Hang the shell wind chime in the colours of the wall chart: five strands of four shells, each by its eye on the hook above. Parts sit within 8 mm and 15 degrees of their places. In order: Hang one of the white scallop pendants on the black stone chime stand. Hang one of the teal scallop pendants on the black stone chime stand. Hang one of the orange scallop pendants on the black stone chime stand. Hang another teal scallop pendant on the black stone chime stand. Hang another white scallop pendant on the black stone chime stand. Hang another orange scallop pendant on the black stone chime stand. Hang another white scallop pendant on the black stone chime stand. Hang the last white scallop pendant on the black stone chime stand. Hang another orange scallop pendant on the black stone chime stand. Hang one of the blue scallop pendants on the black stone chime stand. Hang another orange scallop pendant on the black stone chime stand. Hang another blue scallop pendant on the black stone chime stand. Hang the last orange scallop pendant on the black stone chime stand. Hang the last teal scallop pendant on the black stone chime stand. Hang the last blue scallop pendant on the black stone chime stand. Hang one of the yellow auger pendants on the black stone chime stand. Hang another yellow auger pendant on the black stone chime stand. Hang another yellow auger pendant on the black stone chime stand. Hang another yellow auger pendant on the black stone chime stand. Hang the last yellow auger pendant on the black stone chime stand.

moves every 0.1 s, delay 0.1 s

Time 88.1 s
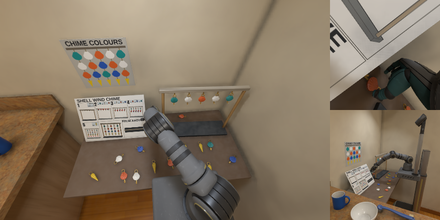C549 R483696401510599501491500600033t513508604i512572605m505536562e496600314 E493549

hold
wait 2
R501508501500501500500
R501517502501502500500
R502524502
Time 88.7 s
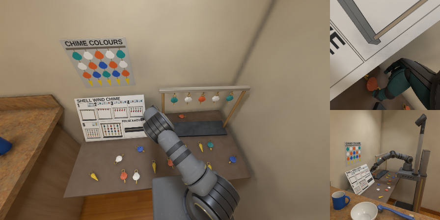C549 R483697401511599501492500600033t513508604i512572605m505536562e495602315 E493549

R502525501
R502520500500501500500
R501515500
R501508500
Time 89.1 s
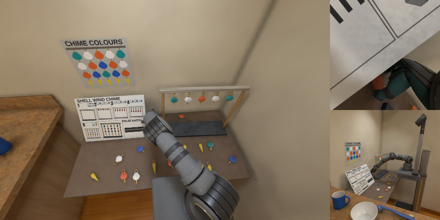C549 R483704401511599501493500600033t513508604i512571605m505536562e495607315 E493549

R501504500
hold
hold
Rt500503500i501496500
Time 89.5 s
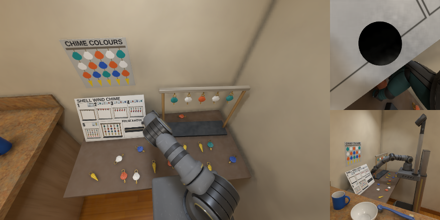C549 R484706401511599501494500600033t513508604i512571605m505536562e494609315 E493549

Rt500505500i501494500
Ri500494500
Rt500504500i500495500
Rt500504500i500496500
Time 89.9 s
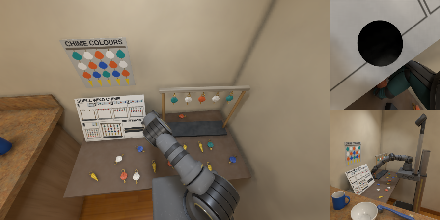C549 R484706401511599501493500600026t513512604i513566605m505536562e494609315 E493549

Ri500496500
Rt500499500i500501500
Rt500503500i500497500m500500499
Rm500500498
Rt500504500m500500497
Rt500504500i500496500
Rm500500498
Rt500505500m500500498
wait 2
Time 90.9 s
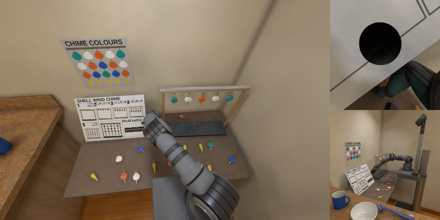C549 R484706401511599501493500600022t513515605i512563605m505536558e494609316 E493549

hold
hold
R501501500
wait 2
R500491499
R499480497
R498465489501498498500
R497456477502495496500
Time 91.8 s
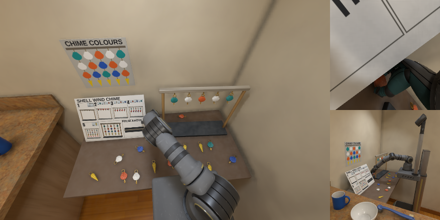C549 R483701400511599501493499600022t513515605i512563605m505536558e494604314 E493549

R498451462504490496500
R498452451504486498500
R500455444504481501500
R502459442504477504500
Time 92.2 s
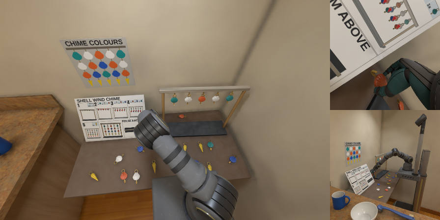C549 R482685386513599508479495598022t513515605i512563605m505536558e492585302 E493549

R507462443503471506500
R511463446503467507500e561443488
R518464456503464504500e565453492
R523466466504464501500
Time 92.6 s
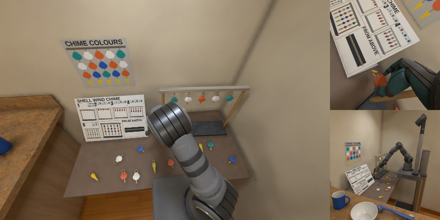C549 R484674370504599515451489587022t513515605i512563605m505536558e504569297 E493549

R530469477506466498500
R536471486507467495500
R543471492510468493500
R549470497512468490500
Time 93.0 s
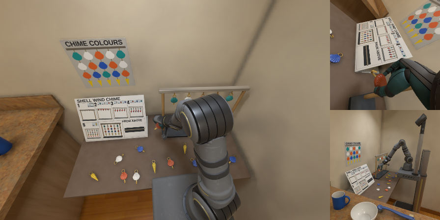C549 R495663362499597525419485556022t513515605i512563605m505536558e525558292 E493549

R555467499515469489500
R559465502518469488500
R562463503523472487500
R562464506527475488500
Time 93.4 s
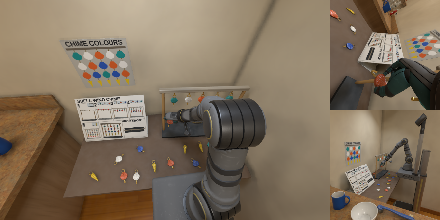C549 R514651363500590544403489521022t513515605i512563605m505536558e533554285 E493549

R556469509529480489500
R549475513528484491500
R536485516522489493500
R526493517516493496500
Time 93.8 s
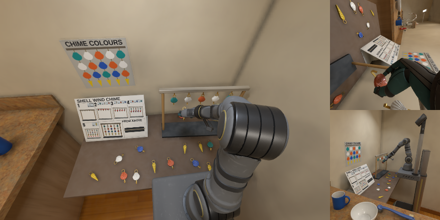C549 R529642366497573568400496500022t513515605i512563605m505536558e537554283 E493549

R514499512509497498500t499504499i501495499
R507500507505499499500
hold
hold
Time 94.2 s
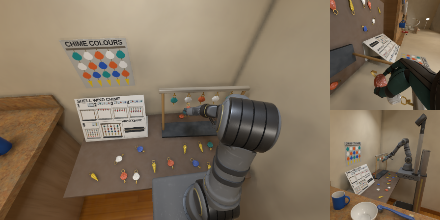C549 R534641370496565576400500495022t512514605i513563605m505536558e537555286 E493549

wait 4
R499500501
hold
hold
hold
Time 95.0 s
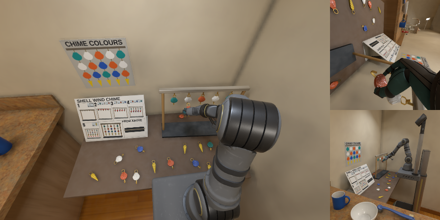C549 R534641370496565576400500495023t512514605i513563605m505536558e537555287 E493549

Rt501505500i500496500
hold
hold
R500502502500501501500
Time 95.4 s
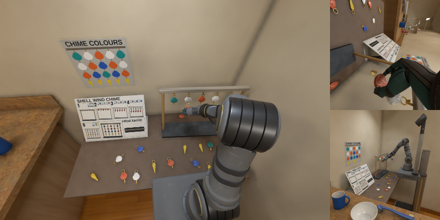C549 R534641370496565576400500495022t512514605i512563606m505536558e537555287 E493549

R501504504500502502500
R500506505
R500507506500501502500
R500507507
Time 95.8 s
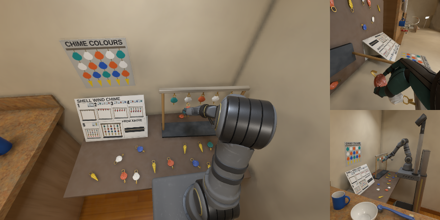C549 R534642371496565576400498497022t513515605i512563606m505536558e537555288 E493549

R500508507
R500508507
R500510506
R500510508
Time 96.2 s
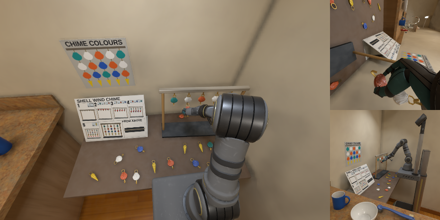C549 R534645374496565576400497497022t513515605i512563606m505536558e537557292 E493549

R499511511
R499510513501500500500
R499509514
R500507513
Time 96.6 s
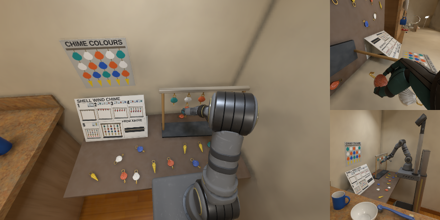C549 R533649377496565576400497497022t512515605i512563606m505536558e536559297 E493549

R500505512
R500502509t501506499i501494499
R500501505t500504499i500496499
Rt500501500i500499500m500500505
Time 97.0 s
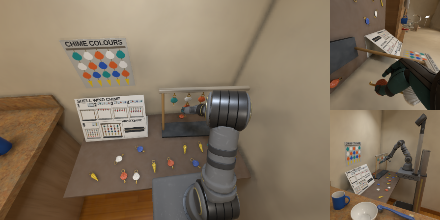C549 R533650381496565576400497497014t513520604i513557605m505536558e536562301 E493549

Rt500503501i500502501
hold
Rt500505500
Rt500497500i500501500
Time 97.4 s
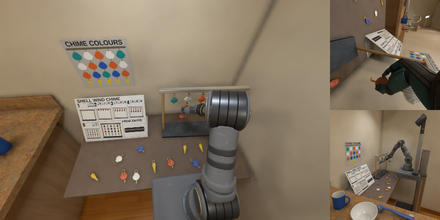C549 R533650381496565576400497497012t513523605i513559606m505536562e536562301 E493549

Rt499490500i499506500
Rt499485500i499511500
Ri500510500
hold
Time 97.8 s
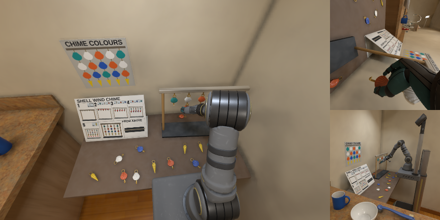C549 R533650381496565576400497497026t512513605i512567606m505536562e536562301 E493549

hold
hold
hold
R500499500
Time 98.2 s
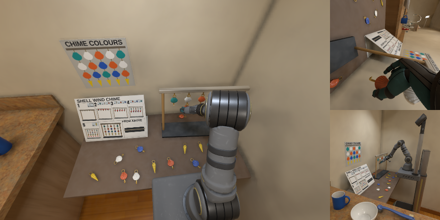C549 R533650381496565576400497497032t512508605i513571606m505536562e536562301 E493549

R501495494
R500490486499500500500
R491491476494501501500
R477497469488502502500
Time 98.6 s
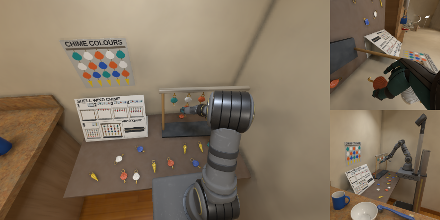C549 R533649378496565576400497497032t512508605i513571606m505536562e536560299 E493549

R459508468483503503500
R444518469480503504500
R434526473479504505500
R429529477480505506500
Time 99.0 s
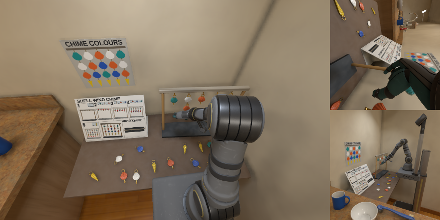C549 R519652368496578563400493501032t512508605i513571606m505536562e534556291 E493549

R427530482483506505500
R426529485486506505500
R431527486489507504500
R438524487492507504500
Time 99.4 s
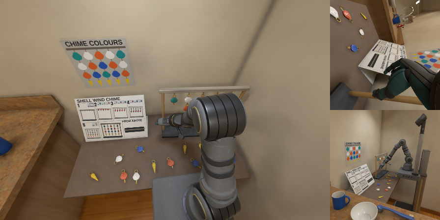C549 R491664360495589545401488511032t512508605i513571606m505536562e525559295 E493549

R451519488494507503500
R464514491496506503500
R479508495
hold
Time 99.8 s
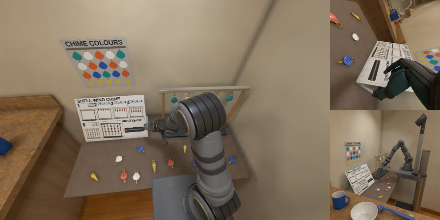C549 R478669357495591540403486519032t512508605i513571606m505536562e520561297 E493549

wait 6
R501499501
hold
hold
hold
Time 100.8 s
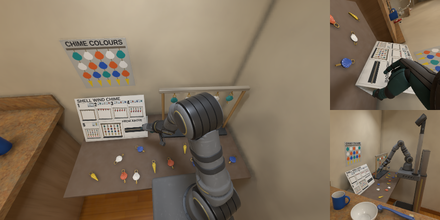C549 R477669357494591540403486520032t512508605i513571606m505536562e519562297 E493549

B498497500
B490489500
B481478500
R504498498 B475471500
B478473500
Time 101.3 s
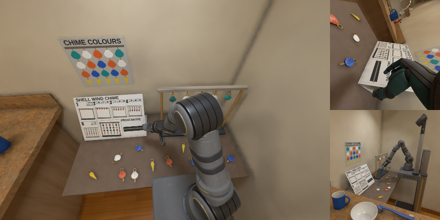C549 R480661354494592540403486519032t512508605i513571606m505536562e523554294 E493549

B486484500
hold
hold
hold
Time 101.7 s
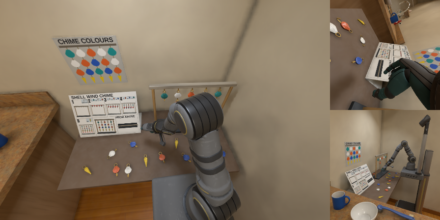C549 R475665352494591540403485519032t512508605i513571606m505536562e517558293 E493549

hold
R493502497499501500500
R482506494497503501500
R467511490495506501500
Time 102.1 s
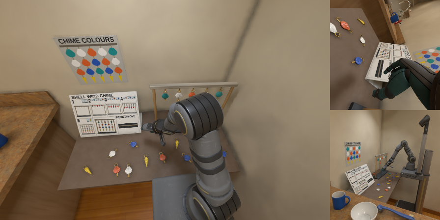C549 R476665351494591540403486519032t512508605i513571606m505536562e518558293 E493549

R455515486493509501500
R443519483492511501500
R437522480491512502500
R432524478489513502500
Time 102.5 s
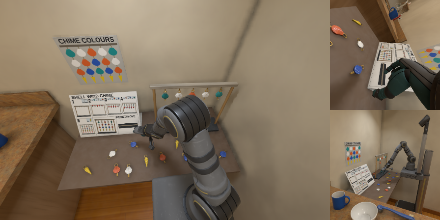C549 R462670347497594534405486529032t512508605i513571606m505536562e511561293 E493549

R431524478487513502500
R430525479485512501500
R432525480484512501500
R438526482484511501500
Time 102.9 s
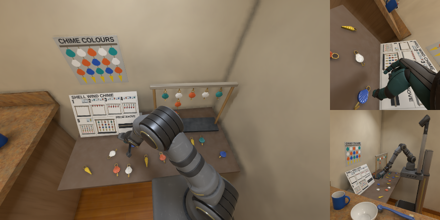C549 R439679340499598520411490544032t512508605i513571606m505536562e497570291 E493549

R447525485485509502500
R461524490489506502500
R474521494492504502500
R487514497
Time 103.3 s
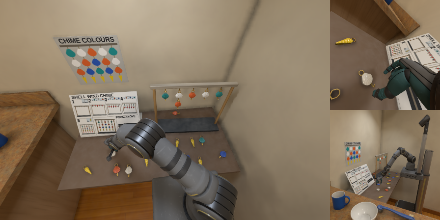C549 R420688333500600503416498555032t512508605i513571606m505536562e487582291 E493549

hold
hold
R501499501500500500500
hold
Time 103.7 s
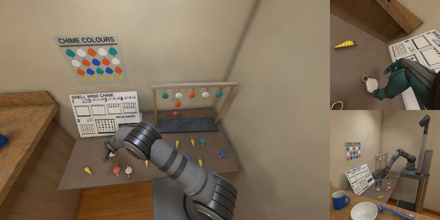C549 R417691332499600499418500557032t512508605i513571606m505536562e485586292 E493549

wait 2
R500510501
R500520501
R501527501
R501525501
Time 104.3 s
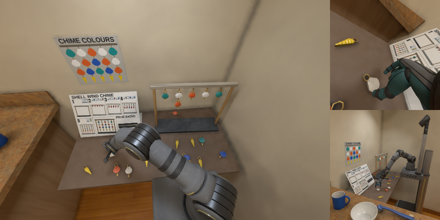C549 R416695333499600499417500557032t512508605i513571606m505536562e484588293 E493549

R501520500
R500514500
R501508500
R501504500
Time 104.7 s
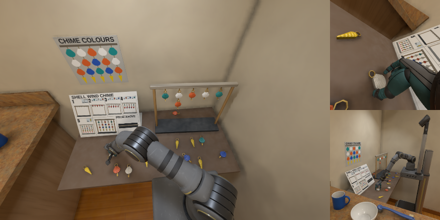C549 R416702332499600499417500557032t512508605i513571606m505536562e482594294 E493549

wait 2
Rt501502500i500498500
Rt501504500i500496500
hold
Rt500504500i500496500
Rt500504500i500495500
Ri500495500
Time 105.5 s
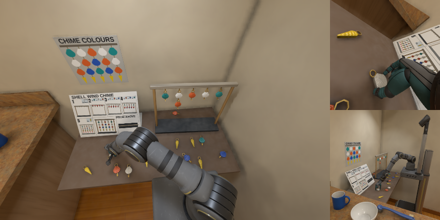C549 R416703333499600499417500557027t513512605i513567606m505536562e482595294 E493549

Rt500504500i500495500
Rt500504500i500494500
Rt500502499i500497499
Rt500504499i500495499m500500498
hold
Rt500505499i501495499m500500497
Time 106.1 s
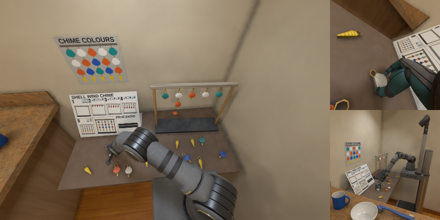C549 R416703333499600499418500557023t513514604i512563605m505536562e482595294 E493549

hold
hold
R501489501t500504500m500500498
R503476502499501502500
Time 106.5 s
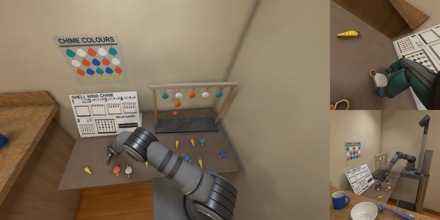C549 R417703333499600499418500557022t513515604i513563605m505536559e482595294 E493549

R512460506495507506500
R525450509491515512500
R537447515488525517500
R546449517488532520500
